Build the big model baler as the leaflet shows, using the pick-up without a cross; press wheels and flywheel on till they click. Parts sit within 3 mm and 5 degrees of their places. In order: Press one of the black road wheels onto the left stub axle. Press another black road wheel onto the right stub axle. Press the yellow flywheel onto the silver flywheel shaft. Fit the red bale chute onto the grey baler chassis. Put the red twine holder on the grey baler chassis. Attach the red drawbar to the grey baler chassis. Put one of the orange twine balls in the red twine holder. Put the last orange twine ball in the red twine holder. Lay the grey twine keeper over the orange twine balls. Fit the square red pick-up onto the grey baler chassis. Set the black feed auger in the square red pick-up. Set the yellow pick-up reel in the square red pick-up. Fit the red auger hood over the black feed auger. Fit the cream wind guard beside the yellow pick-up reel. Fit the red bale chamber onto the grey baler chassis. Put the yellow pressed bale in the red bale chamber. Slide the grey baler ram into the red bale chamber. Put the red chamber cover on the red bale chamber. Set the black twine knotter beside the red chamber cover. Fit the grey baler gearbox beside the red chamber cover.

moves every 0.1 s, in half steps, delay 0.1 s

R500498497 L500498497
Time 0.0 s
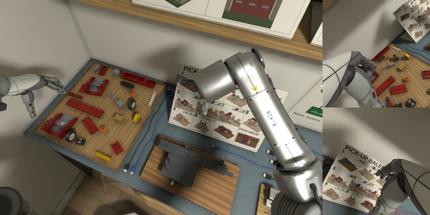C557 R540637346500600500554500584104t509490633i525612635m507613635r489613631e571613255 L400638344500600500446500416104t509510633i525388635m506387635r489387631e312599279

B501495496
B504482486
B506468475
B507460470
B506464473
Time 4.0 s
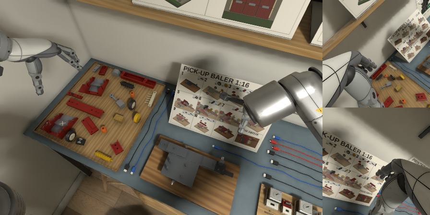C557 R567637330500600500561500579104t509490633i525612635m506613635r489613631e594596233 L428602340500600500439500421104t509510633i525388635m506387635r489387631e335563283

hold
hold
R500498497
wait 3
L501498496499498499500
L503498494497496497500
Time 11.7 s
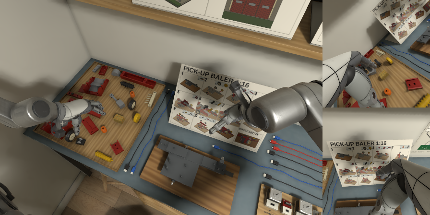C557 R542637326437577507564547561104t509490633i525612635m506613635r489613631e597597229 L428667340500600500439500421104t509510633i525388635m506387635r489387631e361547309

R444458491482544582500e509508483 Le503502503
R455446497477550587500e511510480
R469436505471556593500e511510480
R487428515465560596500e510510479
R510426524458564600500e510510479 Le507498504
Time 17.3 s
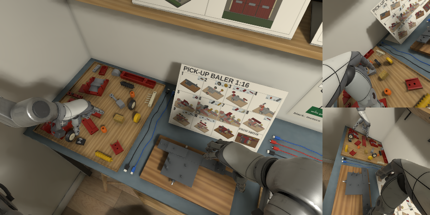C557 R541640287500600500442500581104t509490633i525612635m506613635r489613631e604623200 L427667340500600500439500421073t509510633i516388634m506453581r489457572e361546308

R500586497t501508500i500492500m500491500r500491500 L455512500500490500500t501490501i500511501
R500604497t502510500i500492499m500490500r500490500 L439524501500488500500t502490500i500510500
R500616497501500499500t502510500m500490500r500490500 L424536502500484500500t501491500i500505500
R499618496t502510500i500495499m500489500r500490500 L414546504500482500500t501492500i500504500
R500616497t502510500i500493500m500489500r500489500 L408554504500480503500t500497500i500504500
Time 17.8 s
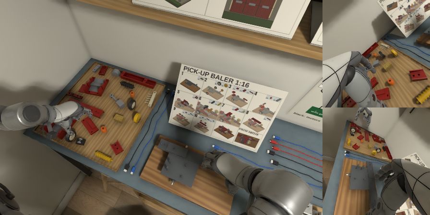C557 R541665286500600500441500581080t511503634i525600635m506599635r489599631e599640193 L413673341501600500448500415052t511495634i516402635m506453581r489457572e353551305

R500614497t502511500i500490500m500489500r500489500 L411558504500482503500t500497500
R500608497t502511500i500489500m500489500r500489500 L421558502500484503500t500492500i500510500m500500498r500499499
R500600497t502511500i500489500m500489500r500490500 L429554502500486500500t500501500i500501500m500500499
R500586497t501509500i500489500m500489500r500489500 L446546500500488500500t500500499i500501500
R501572496t501509500i500489500m500490500r500489500 L463536500500492503500t500503500i500496500
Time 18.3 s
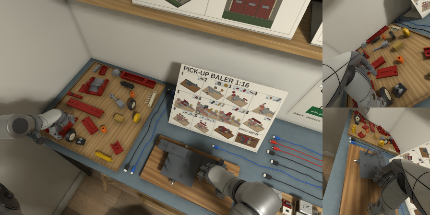C557 R541693286500600500441500581046t514520634i525585635m506581635r489582631e592654187 L392688343501600500461500408043t512490634i516410636m506452580r489456571e347561307

R501552496t501508500i500489500m500490500r500489500 L482520498500496503500
R501534496t501509500i500489500m500495500r500495500
R500514497t500502500i500496500m500496500r500497500
Rt500502500i500496500
R501498499t500502500
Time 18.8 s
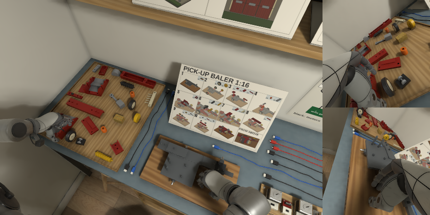C557 R541703286500600500441500581024t515530634i525571635m506570635r489570631e589658186 L389692343500600500463500407046t512492634i516407636m506453580r489456571e347563307

Rt501512497i499493498m500496499r500499500 L500498497
Rt500501500i500499500m500499500
Rt500504499i500497499m500499499
Rt499496501i501503501m500502500 L503508497
L509528497
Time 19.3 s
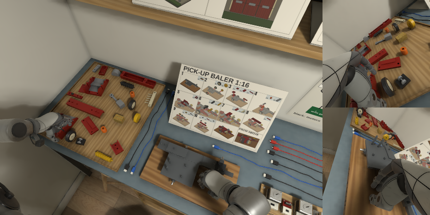C557 R541703286500600500441500581015t516535633i524566634m506567635r489569631e589658186 L389692343500600500463500407046t512492634i516407636m506453580r489456571e346564307

Rt499497501 L513544499
L513548499
L510540499i500503500
L506524497501500499500t500498500i500504500
Li500504500
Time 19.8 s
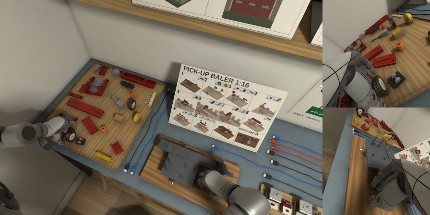C557 R541703286500600500441500581020t516532634i525569635m506569635r489569631e589658186 L392703343500600500463500407045t512492634i516408636m506453580r489456571e343577310

L501502496i500504500
Lt500498500i500505500
Li500505500
L499500499i500505500
Li500505500
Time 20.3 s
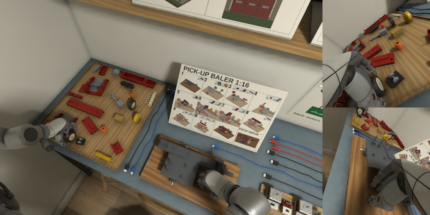C557 R541703286500600500441500581020t516532634i525569635m506569635r489569631e589658186 L392704343500600500463500407039t512489634i516415636m506453580r489456571e343578310

Lt500499500i500505500
Lt500498500i500501500
hold
Lt501498500i500499500
Lt501497500
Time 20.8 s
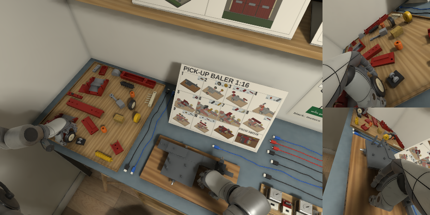C557 R541703286500600500441500581020t516532634i525569635m506569635r489569631e589658186 L392704343500600500463500407037t512488634i516417636m506453580r489456571e343578310

hold
Lt500500499i500502500
Lt501484498i502519497m500500499r500500499
Lt502467493i504535490m501500496r500500497
Lt504455487i506544483
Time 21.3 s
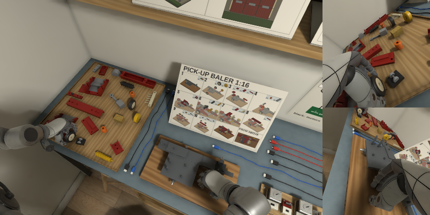C557 R541703286500600500441500581020t516532634i525569635m506569635r489569631e589658186 L392704343500600500463500407033t513486634i517420636m506453579r489456570e343578310

L500490497t504455487i505542483m500500497r500500497
L501480496t505453485i506544482m500500497r500500497
L513466496500504500500t505453485m500500497r500500497
L530452496500508500500t505454485i504545481m500500497r500500497
L552446493501516501500t505455486m500500497r500499497
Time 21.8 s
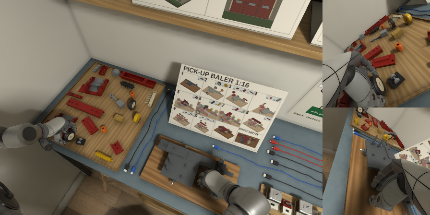C557 R541703286500600500441500581020t516532634i525569635m506569635r489569631e589658186 L393700343500600500462500408031t513484634i518420636m507452573r489456565e344572310

L578450491501526501500t505455486m500500497r500499497
L599460489500534500500t505455485m500500497r500499497
L609470491500536500500t505455485m500499497
L613478490500538500500t505455485r500499499
L616482490501538499500t505455485
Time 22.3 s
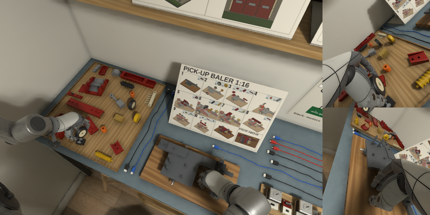C557 R541703286500600500441500581020t516532634i525569635m506569635r489569631e589658186 L416690341499600500439499420032t513484634i517419636m507452569r489455561e344575311

L617484488503538500500t505455486
L617484488503538500500t505456486
L616484487503538500500t505456486
L615482488503538500500t505456486
L616482487503540500500t505456486
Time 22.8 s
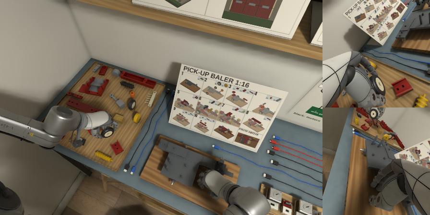C557 R541703286500600500441500581020t516532634i525569635m506569635r489569631e589658186 L446686339499600501416500445032t513483634i517419636m507451568r489454561e348597321

L616484487501540499500t505456486
L616484490501538499500t505456486
L616482490503538500500t505456486
L616482487501538501500t505456486
L615484488500538500500t505456486
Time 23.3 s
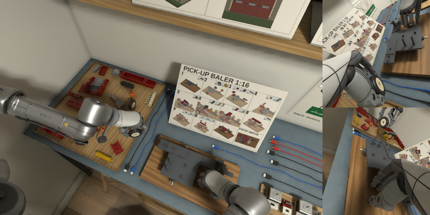C557 R541703286500600500441500581020t516532634i525569635m506569635r489569631e589658186 L476683336499600502402500478032t513483634i517419636m507451568r489454561e369611337

L615488488501538499500t505455486
L615494488501538499500t505456486
L612506488501536499500t505456486e617512539
L609520488501536499500t505456486e617514531
L602536490501534499500t505456486e613520521
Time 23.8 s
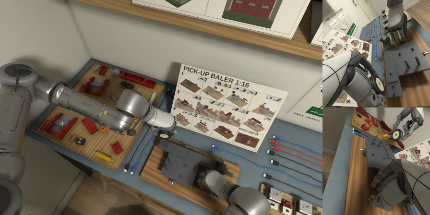C557 R542703286500600500442500581020t516532634i525569635m506569635r489569631e589658185 L506683334500600503401499512032t513483634i517419636m507451568r489454561e399615348

L592548491501530499500t505456486e607524512
L574554492500524497500t505456486e588528504
L551554495500518497500t505456486e565528498
L528542497t505456486e541524496
L510530499501502499500t505456486
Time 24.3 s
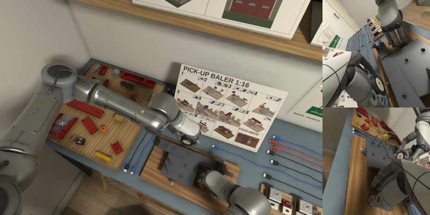C557 R542703286500600500441500581020t516532634i525569635m506569635r489569631e589658185 L526695332501600503406500535032t513483634i517419636m507451568r489454561e419621349

L500516497501500499500t505456486
Lt505456486
Lt505456486
Lt505456486
Lt505456486
Lt505456486
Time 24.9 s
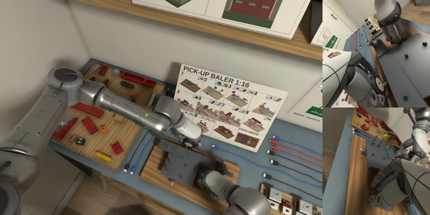C557 R542703286500600500441500581020t516532634i525569635m506569635r489569631e589658185 L527699332501600503406500535032t513483634i517419636m507451568r489454561e420622349

Lt505456486
L497500500t505456486
Lt505456486
Lt505456486
Lt505456486
Lt505456486i506546481
R499500499t500498500i500502500m500502500r500502500 Lt505456486
R499504499 Lt505456486
R499510499i500502500r500502500 Lt505455486
R499512499t500499500 Lt505455486
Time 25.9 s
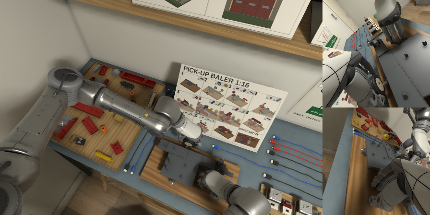C557 R542704286500600500441500581023t515531634i525570635m506570635r489571631e589659185 L527699332501600503406500535032t513483634i517419636m507451568r489454561e419622349

R499512499 Lt505456486
R499516499 L499498499t505456486
R499522499 Lt505456486
R500528497 Lt505455486
R500530497 Lt505455486
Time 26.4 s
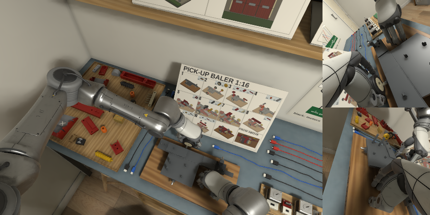C557 R541705286501600500442500581024t515530634i525570635m506571635r489571631e589659186 L526699332502600503406500535032t513483634i517419636m507451568r489454561e420622349

R500534497 Lt505456486
Rt500505499i499499500m500499500 Lt505456486
Rt501511498i499496499m500498499 Lt505456486
Rt501518496i499493498m500496499 Lt505456486
Rt502520495i499491498m500496499 Lt505456486
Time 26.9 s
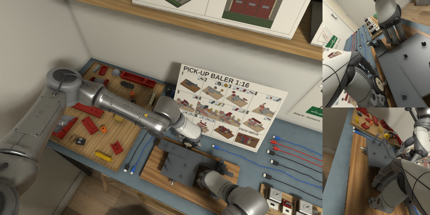C557 R541705287501600500442501581024t515529633i525569634m506569634r489571631e589659186 L526699332502600503406500535032t513483634i517419636m507451568r489454561e420623349

Rt502520495 Lt504456486
Rt501515497i500498500 Lt504456486
Rt500511498i500502500m500501500 L499502504t504456486
R493532501t500506500i500504501m500502501 L497502506t504455486
Rt500503501i501506502m500503502 L496504504500502500500t504456486
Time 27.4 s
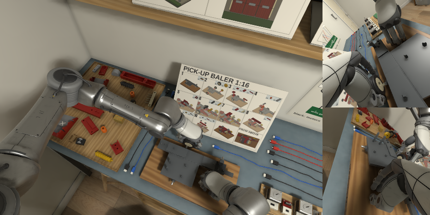C557 R542705286502600499442502581011t516536632i524562632m506565633r489571631e589659186 L527699332501600503406500535032t513483634i517419636m507451568r489454561e420623349

Rt499501501i501505502m500504502 L496506504t504456486
Rt499500501i501505502 L496506499t504456486
Rt499500501i500506502 L494502491t504456486
Rt499499501m500504501 L494500489t504456486
L496500490t504456486
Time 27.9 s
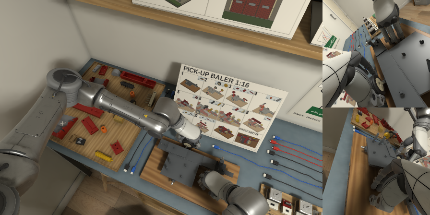C557 R542705286501600499442501581015t516534633i524564633m506567634r489571631e589659186 L525700331502600504407500536032t513483634i517419636m507451568r489454561e419623349

Rt499499501i501506502 L497500494t504456486
Lt504456486
Rt500501501 Lt504456486
Rt500502501i501505502m500502501 Lt504456486
Lt504456486
Lt504455486
Rt500501501 L501500501t504455486
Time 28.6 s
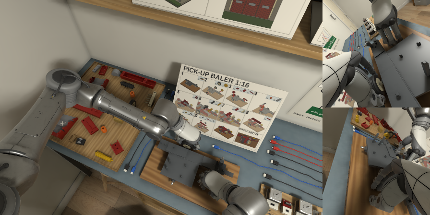C557 R542705286501600500442501581016t516533633i524564634m506568634r489571631e589659186 L525700330502600504407500536032t513484634i517419635m507451568r489454561e418624349

Rt500500501i501506501 L501502501t504456486
Lt504455486
Rt500499501 Lt504455486
Rt500500501 L501500501t504455486
Rt500502500i500503501 Lt504455486
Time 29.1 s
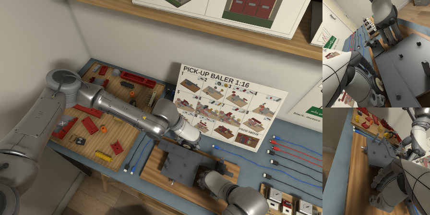C557 R542705286501600499442501581018t516533633i525566634m506568634r489571631e589659186 L525700330502600504407500536032t513484634i517419635m507451568r489454561e419624349

Rt500504500i500502501m500501501 L499500499t504455486
Rt500505500i500501501 L497500491t504455486
Rt500506500 L494500486t504455486
Rt500506500 L493500484t504455486
Rt500504500i500502501 L493500484t504455486
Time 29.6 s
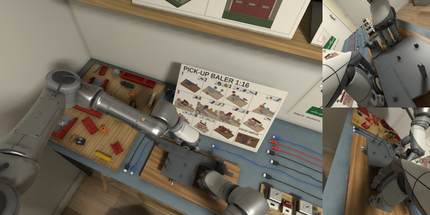C557 R542705286501600500442501581017t516533633i524565634m506568634r489571631e589659186 L524700328502600504407500536032t513484634i516419635m507451568r489454561e417625348

Rt500502500i500503501 L493500482t504455486
Rt500501500m500502501 L493500482t503455486
R499532496t500501501i500504501 Lt505455485
Rt500501501 L497500491t505455485
Rt500503500i500504501 L501500501t505455485
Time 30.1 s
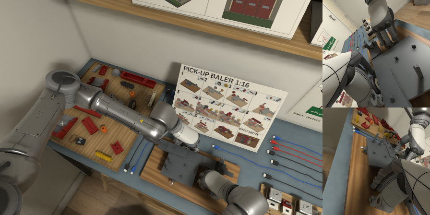C557 R542705286501600499442501581017t516533633i524565634m506568634r489571631e589659186 L524700327502600504407500536032t513483634i515419635m507451568r489454561e417625348

Rt500502500 L504500507t505455485
L506500509t505455485
L506500509t505455485
Rt500503500i500502501 Lt505455485
R497534497t500504500m500501500 L504500507500500500500t505455485i506545482
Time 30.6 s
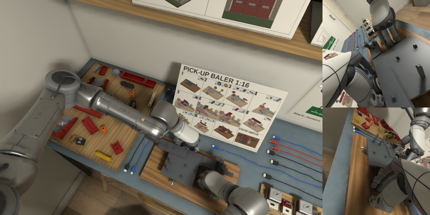C557 R542705286501600500441501581018t516533633i524566634m506568634r489571631e589659186 L524700328501600503407500536032t513484634i517419635m507451568r489454561e418624348

Rt500505500i500501501 Lt505455485
Rt500505500 Lt505455485
Rt500505500 L501500501500500500500t505455485
Lt506455485
Lt506455485
Lt506455485
